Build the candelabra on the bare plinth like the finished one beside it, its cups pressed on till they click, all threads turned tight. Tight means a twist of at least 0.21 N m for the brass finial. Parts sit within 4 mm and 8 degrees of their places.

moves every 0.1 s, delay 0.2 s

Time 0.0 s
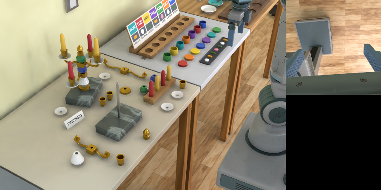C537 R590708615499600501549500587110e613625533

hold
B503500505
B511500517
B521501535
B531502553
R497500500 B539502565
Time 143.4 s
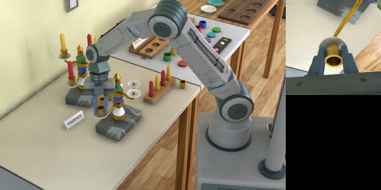C537 R458754555499597474600501501028e518645532

hold
hold
R500501501501500500500
hold
hold
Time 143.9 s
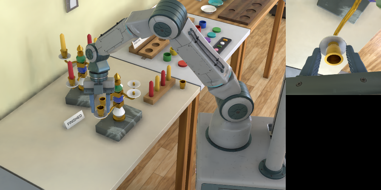C537 R458753555500597474600500501046e518644531

hold
R500493500
R501484500500500500497
R501471502499502500500
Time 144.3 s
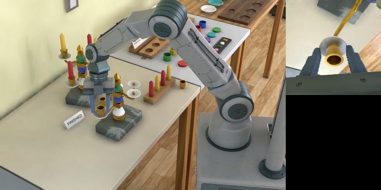C537 R458753555500597475600500501046e518644531

R503463505499505500500
R504457512498511500500
R508455518498516500500
R511457525497519500500
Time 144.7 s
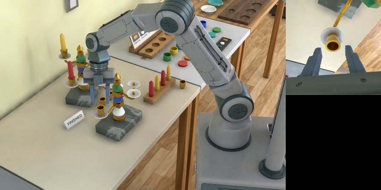C537 R459739558498596473600500493043e526639532

R513462530497519501500
R514468535497519501500
R515474539497519501500
R517482543497519501500
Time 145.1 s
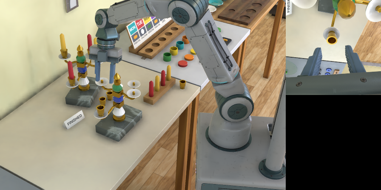C537 R465721572488595471593501463043e534634535

R517491546497519501500
R515502547498519501500
R513512546498519501500
R509523543498519502500
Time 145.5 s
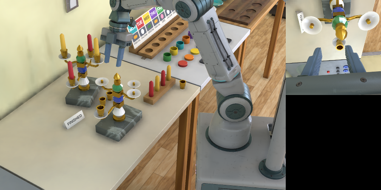C537 R471718588480594472582500442043e536634541

R506531540498519502500
R501538534499519502500
R496541529499519502500e477517515
R492544523499519503500e476519514
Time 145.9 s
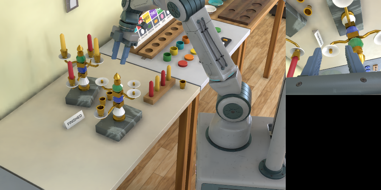C537 R473730605470592476563500423043e530639548

R488546519499519503500
R484547514499519503500
R481546510499519503500
R477546506500519503500
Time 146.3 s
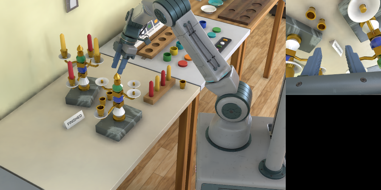C537 R469748613461591483540500408043e520647554

R475544503500519503500
R473541500500517502500
R472537498500515502500
R476528497500510502500
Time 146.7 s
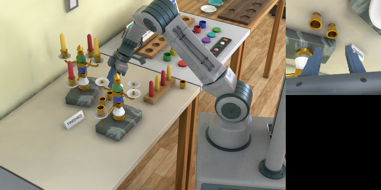C537 R458769615455589494513500401043e511656557

R483518496500505501500
R492508497
R497503499
hold
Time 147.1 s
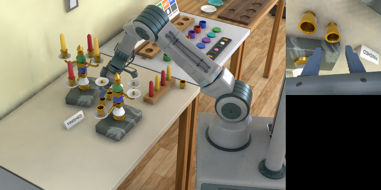C537 R452775613454589497505500400043e506662557

hold
R500505499
R500511499
R500519499e492512503
R499523499
